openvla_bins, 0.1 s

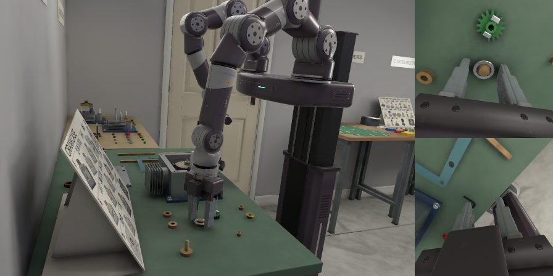R -1 44 1339, -8 97 23, 38 -18 91, 38. L -18 217 862, -8 97 23, 76 21 -62, 46. Base. Camera 426, 8 -97 -23

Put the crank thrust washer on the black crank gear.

128 128 128 128 128 128 103 128 128 128 128 128 128 72 128 128 128
